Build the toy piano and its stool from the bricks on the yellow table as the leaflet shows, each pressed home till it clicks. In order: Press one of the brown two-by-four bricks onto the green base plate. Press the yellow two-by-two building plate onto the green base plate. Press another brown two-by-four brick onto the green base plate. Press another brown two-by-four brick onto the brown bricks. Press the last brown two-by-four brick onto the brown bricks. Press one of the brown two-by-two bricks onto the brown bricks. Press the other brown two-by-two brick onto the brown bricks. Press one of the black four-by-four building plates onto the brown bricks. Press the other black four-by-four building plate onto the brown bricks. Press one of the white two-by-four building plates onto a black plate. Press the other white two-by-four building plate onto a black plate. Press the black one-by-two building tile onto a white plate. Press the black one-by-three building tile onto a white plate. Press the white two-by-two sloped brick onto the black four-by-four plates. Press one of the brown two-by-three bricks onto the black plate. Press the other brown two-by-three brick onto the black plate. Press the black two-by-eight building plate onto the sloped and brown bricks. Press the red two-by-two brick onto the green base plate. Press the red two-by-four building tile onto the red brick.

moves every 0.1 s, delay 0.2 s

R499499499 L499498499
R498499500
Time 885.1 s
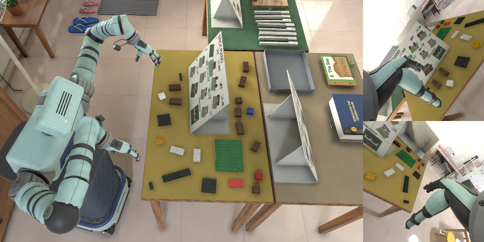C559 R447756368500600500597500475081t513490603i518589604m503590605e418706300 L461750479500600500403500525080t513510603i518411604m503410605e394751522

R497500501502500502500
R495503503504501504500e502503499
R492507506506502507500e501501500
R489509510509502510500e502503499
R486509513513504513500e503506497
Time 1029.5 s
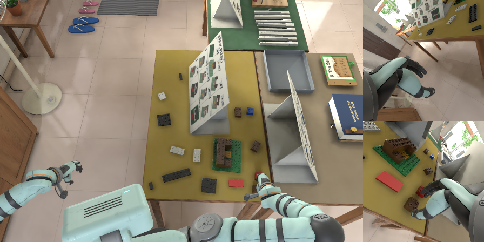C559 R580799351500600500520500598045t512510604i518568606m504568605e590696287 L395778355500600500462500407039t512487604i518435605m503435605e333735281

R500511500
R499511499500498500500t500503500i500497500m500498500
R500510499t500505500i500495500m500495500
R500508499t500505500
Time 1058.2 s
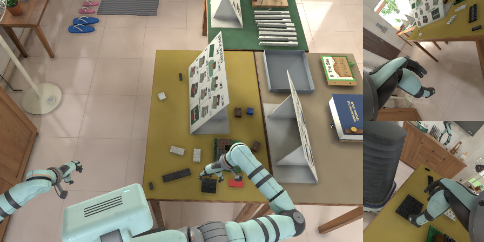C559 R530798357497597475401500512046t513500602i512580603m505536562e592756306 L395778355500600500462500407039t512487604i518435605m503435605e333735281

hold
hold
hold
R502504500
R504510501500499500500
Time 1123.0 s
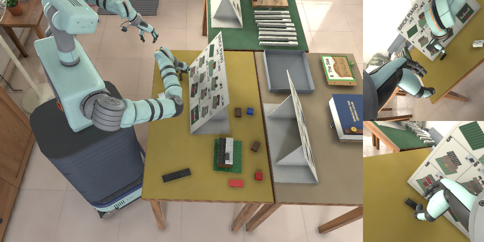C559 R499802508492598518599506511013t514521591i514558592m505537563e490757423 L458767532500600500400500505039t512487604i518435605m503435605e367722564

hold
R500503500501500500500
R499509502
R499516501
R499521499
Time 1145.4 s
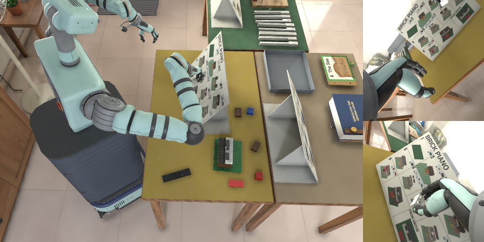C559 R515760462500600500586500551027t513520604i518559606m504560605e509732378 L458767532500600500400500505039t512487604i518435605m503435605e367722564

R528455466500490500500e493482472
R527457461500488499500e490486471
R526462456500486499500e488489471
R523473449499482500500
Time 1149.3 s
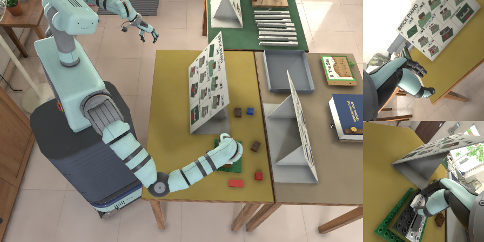C559 R544790394500600501512499599027t513520604i518559606m504560605e480756339 L458767532500600500400500505039t512487604i518435605m503435605e367722564

R499504502
R499505500500500499500
R499504500
R499502500
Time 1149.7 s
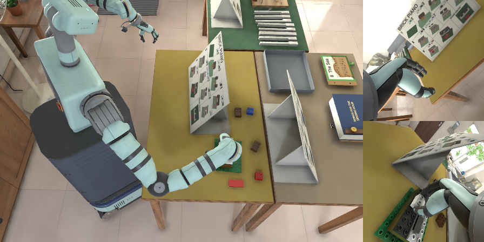C559 R544792394500600501513499599027t513520604i518559606m504560605e479758340 L458767532500600500400500505039t512487604i518435605m503435605e367722564

R499501500
R499501500
R499502500
R500503500
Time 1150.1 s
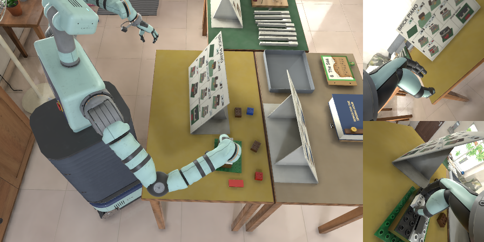C559 R544793394500600501513499599027t513520604i518559606m504560605e478759340 L458767532500600500400500505039t512487604i518435605m503435605e367722564

hold
hold
R499502499
hold
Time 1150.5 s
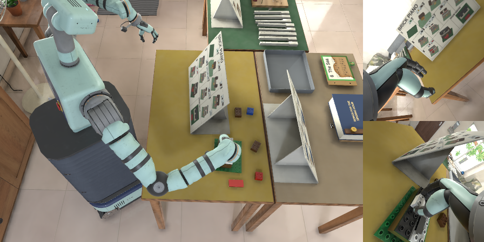C559 R544794394501600501513499599027t513519604i518559606m504559605e479759341 L458767532500600500400500505039t512487604i518435605m503435605e367722564

hold
R499501499
R499500499t502511498i499494499
R500500498500499500500
R500500497
hold
R500500497
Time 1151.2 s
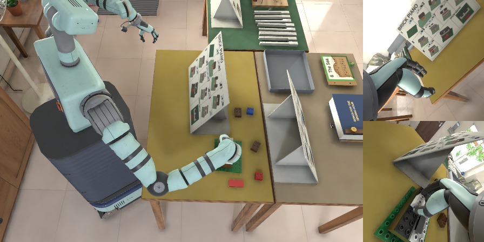C559 R544794394501600501512499599027t514520604i518559606m504559605e479759341 L458767532500600500400500505039t512487604i518435605m503435605e367722564

Ri499492498
hold
R499502500
R499503500
R499502500
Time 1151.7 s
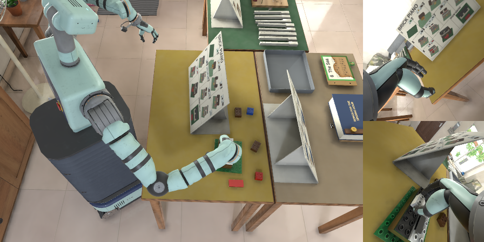C559 R545794394501600501512499599027t514520605i517559606m503560605e479759340 L458767532500600500400500505039t512487604i518435605m503435605e367722564

R499502500
hold
hold
R499501499500498501500t500511498i500494499
R500500498500497500500
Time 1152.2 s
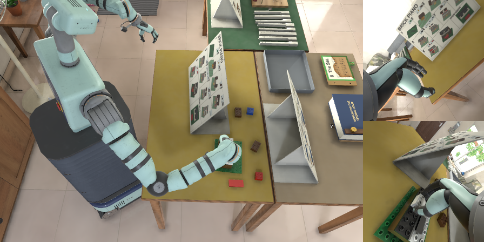C559 R544794394501600501512499599027t514519605i517559605m503559605e479759341 L458767532500600500400500505039t512487604i518435605m503435605e367722564

R500500500500498500500
R499500501
R498500500
R497500499
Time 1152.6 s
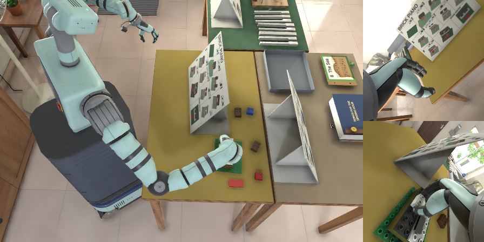C559 R545794394500600501509499600027t514519605i517559605m503559605e479759341 L458767532500600500400500505039t512487604i518435605m503435605e367722564

R497500498
R498500497
R499500496
R501500497
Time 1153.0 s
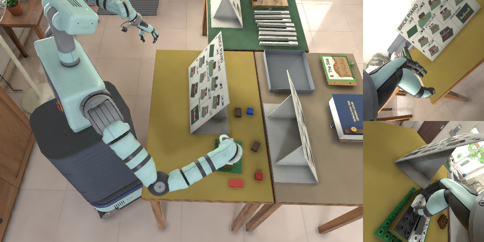C559 R544794394500600501509499600027t513520605i517559606m503560605e479759341 L458767532500600500400500505039t512487604i518435605m503435605e367722564

R502500498
R502500500
R501500501
R500500502
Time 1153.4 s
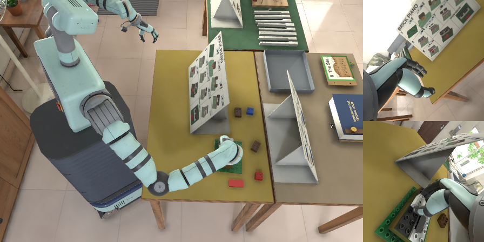C559 R545794393500600501509499600027t513520605i517559606m503560605e479758341 L458767532500600500400500505039t512487604i518435605m503435605e367722564

R498500503
R497500502
R497501500
R498502498
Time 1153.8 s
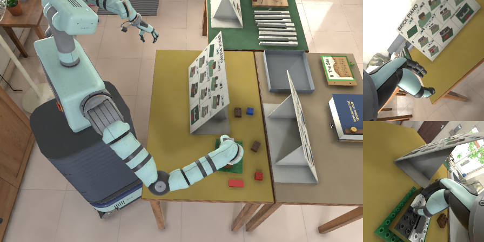C559 R545794394500600501509499600027t513520605i517559606m503559605e480759341 L458767532500600500400500505039t512487604i518435605m503435605e367722564

hold
hold
hold
Rt500508498i500495499m500497499
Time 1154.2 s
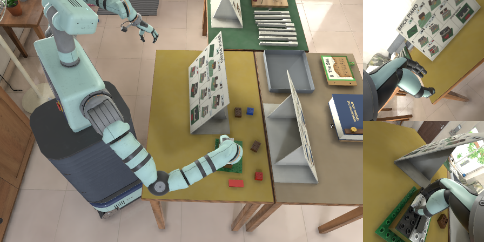C559 R545794394500600501509499600028t513520605i517560606m503560605e479759341 L458767532500600500400500505039t512487604i518435605m503435605e367722564

R499500499t500503500i500498500m500499500
R499499499t500499500i500501500m500501500
R498498499t500499500i500501500m500501500
R498493499500501500500t500498500i500502500m500502500
R499488499t500497500i500502500m500502500
R501486500499501500500t500496500i500504500m500504500
R502488501t500504500i501495500m500497500
R501492501t500506500i501493500m500495500
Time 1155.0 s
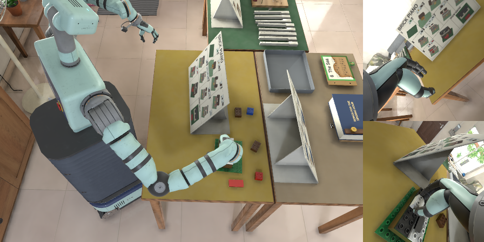C559 R545792393500600501510499600032t513517605i517562606m503562605e479757340 L458767532500600500400500505039t512487604i518435605m503435605e367722564

R500495501
Rt500506500i500493500m500495500
R499499500t500505500i500493500m500495500
Rt500505500i500493500m500495500
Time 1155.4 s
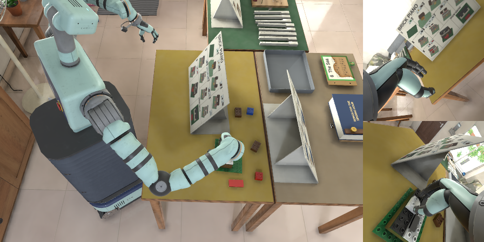C559 R546789394500600500510500599025t513521605i518557606m503559605e481755340 L458767532500600500400500505039t512487604i518435605m503435605e367722564

Rt500505500i500492500m500494500
R499499500t500505500i500493500m500494500
Rt500505500i500492499m500494500
R499500500t500506500m500494500
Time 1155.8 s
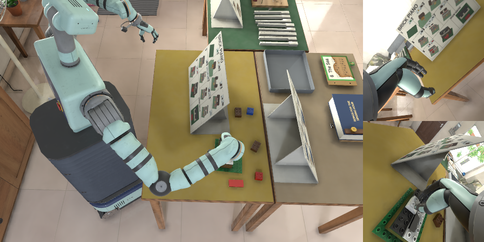C559 R546789394500600500510500599012t513527605i518549606m503553606e481755340 L458767532500600500400500505039t512487604i518435605m503435605e367722564

R499501500t500506499m500494499
R499501500t500506500m500494500
R499501500t500505498i500496499m500498499
R498504500t502516494i499489496m501496498
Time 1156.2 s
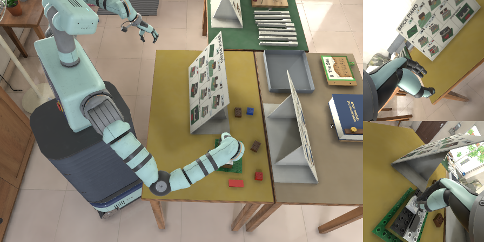C559 R546789394500600500510500599000t513532605i518542605m503546605e481756340 L458767532500600500400500505039t512487604i518435605m503435605e367722564

R498508500t501510496i499493497m500498498
R499510499t501504499i499497499m500499500
R499512498
R500513497t502504499i500501500
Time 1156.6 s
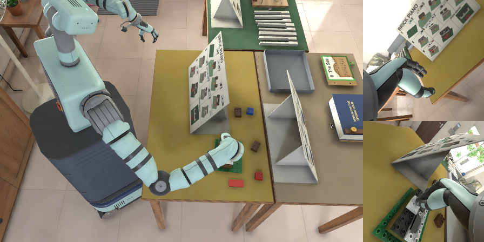C559 R545790394500600501511499599000t511536604i518540605m504542604e481757340 L458767532500600500400500505039t512487604i518435605m503435605e367722564

R500513497t502505498
Rt502504498
Rt502505498i501503501
Rt502506498
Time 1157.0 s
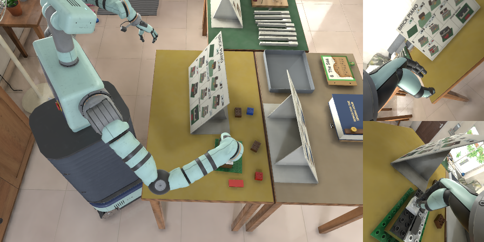C559 R546791395501600501510499599000t510533605i517537604m503542605e481757341 L457768532500600500400500505039t512487604i518435605m503435605e367722564

hold
Ri501504501
R498514496t502506498
R498516496i501505501
R498517495t502505498
Ri502506502
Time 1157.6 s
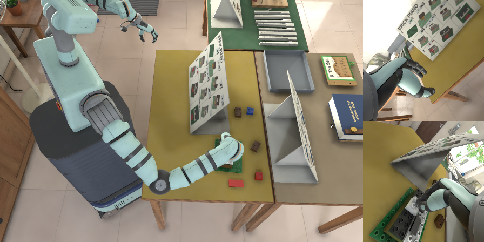C559 R546791395501600501510499599000t510532604i517536603m503542605e481757341 L457767532500600500400500505039t512487604i518435605m503435605e367722564

Rt502505499i502506502
hold
R497515494t501505499
R497508494i502507502
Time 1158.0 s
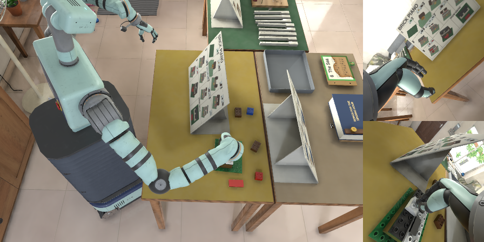C559 R546791395501600501511499599000t510531604i517535603m503542605e481757341 L457768533500600499400500505039t512487604i518435605m503435605e367722564

R498502495i502507502e498502500
R498501496i502506501
Ri501504501
hold
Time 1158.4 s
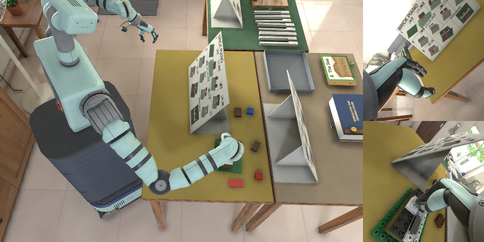C559 R546791394500600500511500599000t510532604i518538604m503542605e481757341 L458768532500600500400500505039t512487604i518435605m503435605e367722564

Rt501504499
hold
hold
R499503499
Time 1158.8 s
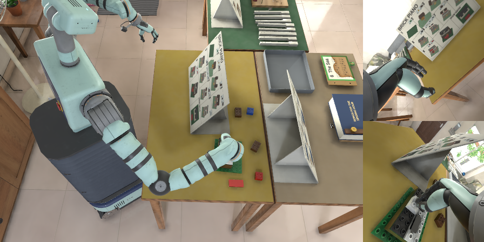C559 R545791394500600500510500599000t510533604i518538604m503542605e480757341 L458767532500600500400500505039t512487604i518435605m503435605e367722564

R499505499
R499508499
R499510499t502504499i501504501
R499512498t502504499
R500512497
hold
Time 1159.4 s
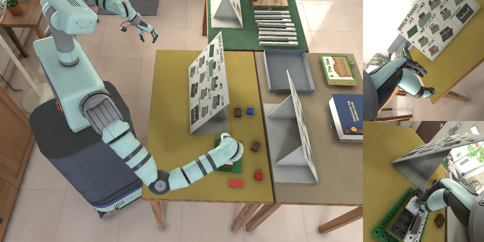C559 R545791395501600501510499599000t509533604i518536603m503542605e480757341 L457767532500600500400500505039t512487604i518435605m503435605e367722564

hold
R500508496t502504499
R500505496
R499502497t501504499
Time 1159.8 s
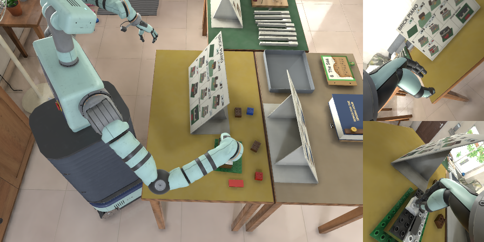C559 R545791395501600501510499599000t509533604i518535603m503542605e481758341 L457767532500600500400500505039t512487604i518435605m503435605e367722564

R499499497i502506502
R499496498t501500499i502508502m500502500
R499493499t501494500i502513502m500506500
R499490500t501490500i501514501m500509500
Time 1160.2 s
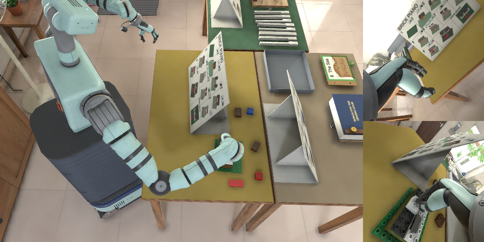C559 R545791394500600500510500599000t509533604i518538604m503542605e481757341 L458767532500600500400500505039t512487604i518435605m503435605e367722564

R499489500500502500500t501497501i501506500m500503501
R504487501500508500500t501495501i500507500m500505501
R511482502500515500500t501492500i499509500m500509500
R517476504500524500500t501487500i499514500m500514500
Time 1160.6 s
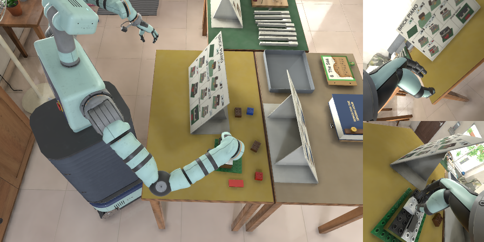C559 R546787394500600500514500599010t511527604i520550606m503549605e481755340 L458767532500600500400500505039t512487604i518435605m503435605e367722564

R521472505500531500500t501485500i499516500m500515500e507490500
R523471505500534499500i499511500m500511500e509488502
R524471505500535499500e512484503
R524472505500535499500t501498500i499501500e515483506
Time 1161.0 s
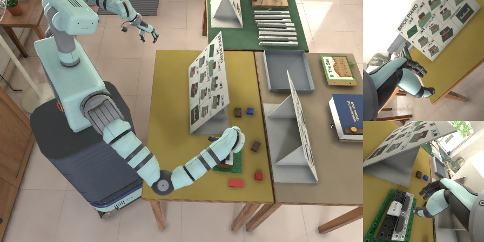C559 R555777396499600500551500586038t512514605i519565606m503564606e483751339 L458767532500600500400500505039t512487604i518435605m503435605e367722564

R524473505500536499500m500501500e518483511
R524474506500536499500e520484516
R524476506500535499500
R524481505500535499500
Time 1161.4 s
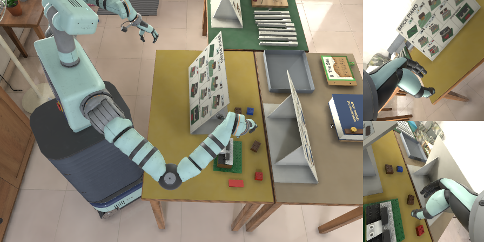C559 R566765398499600500588501547045t513510605i518568606m503568605e490743342 L458767532500600500400500505039t512487604i518435605m503435605e367722564

R524489505500536499500
R525509505499536499500
R524530506499535500500
R521544506499532499500
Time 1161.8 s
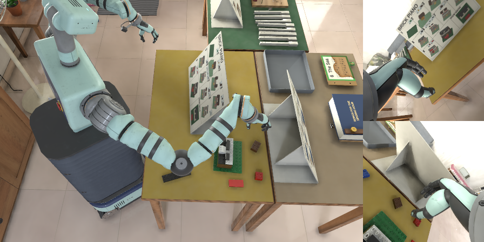C559 R576759400499600501600501501045t513511605i518568606m503568605e499737352 L458767532500600500400500505039t512487604i518435605m503435605e367722564

R518552504499527499500
R510554502499516499500
R502551501499507499500
R499542500
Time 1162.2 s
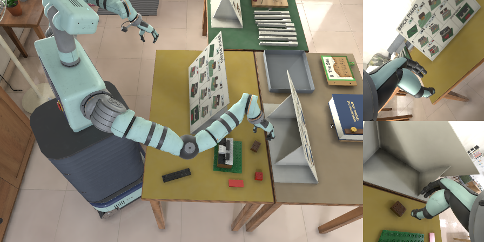C559 R587780403499600501588501452045t513511605i518568606m503568605e504743370 L458767532500600500400500505039t512487604i518435605m503435605e367722564

R498531500
R498518500500500499500
R499507499
R499502500
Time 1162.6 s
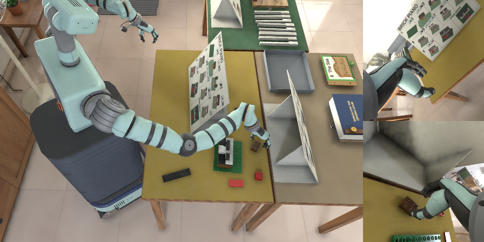C559 R587797403499600500586500448045t513511605i518568606m503568605e503749375 L458767532500600500400500505039t512487604i518435605m503435605e367722564

hold
hold
hold
R498503500
R498508502
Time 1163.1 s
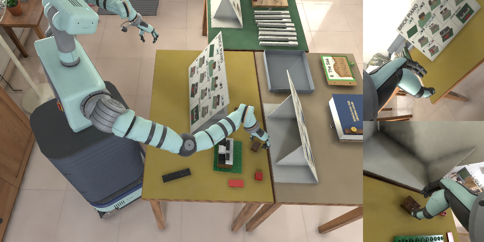C559 R587798403500600500586500448045t513511605i518568606m503568605e503750376 L458767532500600500400500505039t512487604i518435605m503435605e367722564

R498510502
R499511501t500503500i500497500m500497500
R499510499t500505500i500495500m500495500
R498508499i500494500m500495500
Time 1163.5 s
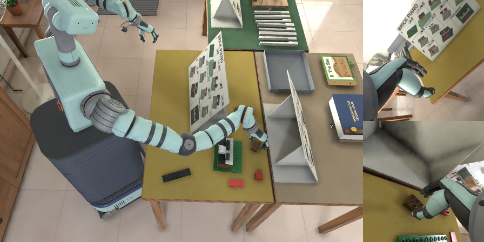C559 R587802404500600500586500448045t513511605i518568606m503568605e502751377 L458767532500600500400500505039t512487604i518435605m503435605e367722564

R498505499i500498500m500499500
R499503500t500507499i500495499m500497499
Rt500501500i500498499m500499500
Ri500500499
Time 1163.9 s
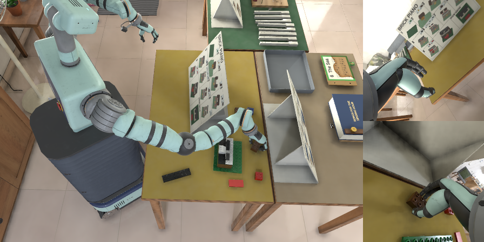C559 R587806404500600500586500448036t513515605i518563606m503563605e502752378 L458767532500600500400500505039t512487604i518435605m503435605e367722564

Rt500499500i499500500m500498500
Ri500501500m500495500
hold
Rm500495500
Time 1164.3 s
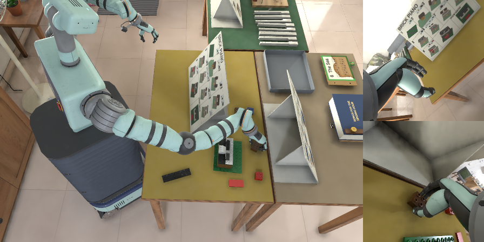C559 R587807404500600500586500448033t513517605i518561605m503562605e502752378 L458767532500600500400500505039t512487604i518435605m503435605e367722564

Rt500504500i500498500m500501500
Rt500509498i500495499m500500499
Rt501513498i500493499m500499499
Rt500510498m500496499
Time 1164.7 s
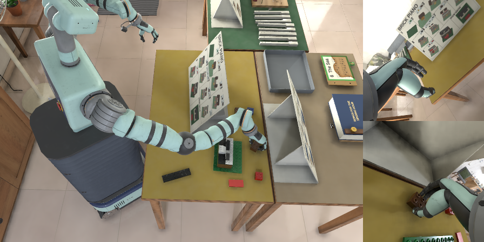C559 R587807404500600500586500448031t513516604i518562605m503558605e502752378 L458767532500600500400500505039t512487604i518435605m503435605e367722564

Ri499494499m500495498
Ri499493499
hold
Rt500509498i500494499m500496499
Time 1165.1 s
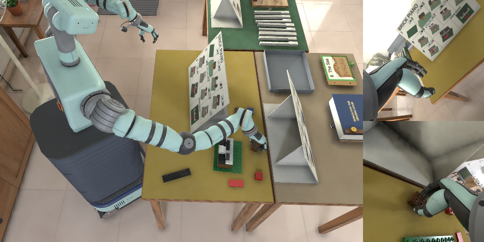C559 R587807404500600500586500448027t513520604i518560605m503560605e502752378 L458767532500600500400500505039t512487604i518435605m503435605e367722564

R499494499
R499490499
R498489500
R498490499500499500500
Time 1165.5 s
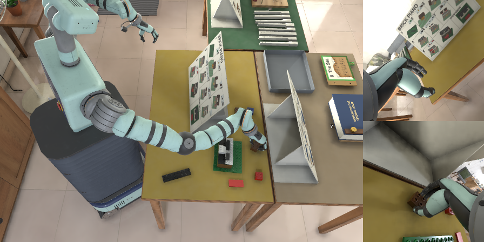C559 R587806404500600500586500448027t513519604i518559605m503559605e502752378 L458767532500600500400500505039t512487604i518435605m503435605e367722564

R496490496500493500500
R493489493500486500500
R489486490501478500500e493494463
R486484487501472500500
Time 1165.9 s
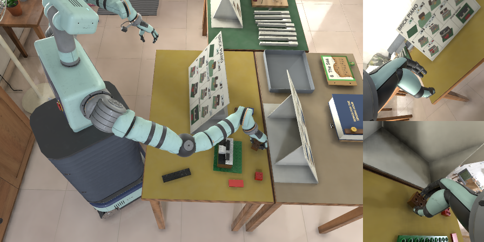C559 R587803404500600500587500450027t513519604i518559605m503559605e502752374 L458767532500600500400500505039t512487604i518435605m503435605e367722564

R484484487500469501500
R483484489500468501500
R483484490501467500500
R483483492501467501500
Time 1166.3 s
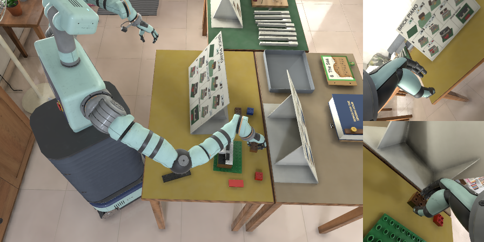C559 R581796398500600499600500491027t513519604i518559605m503559605e497748356 L458767532500600500400500505039t512487604i518435605m503435605e367722564

R482482494500467501500
R481483495501467500500
R479484496501468501500
R478484498500468501500
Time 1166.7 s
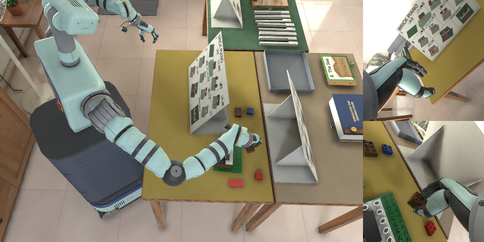C559 R575791395500600499594500534027t513519604i518559605m503559605e492741343 L458767532500600500400500505039t512487604i518435605m503435605e367722564

R476485501501467501500
R473487502501468501500
R470489502501470500500
R468490502500474501500
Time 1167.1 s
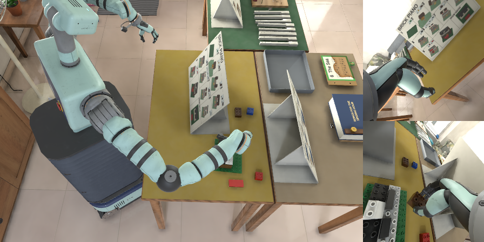C559 R564784394500600499561500579027t513519604i518559605m503559605e489737337 L458767532500600500400500505039t512487604i518435605m503435605e367722564

R471493501500482501500
R478496499500490501500
R487498499
hold
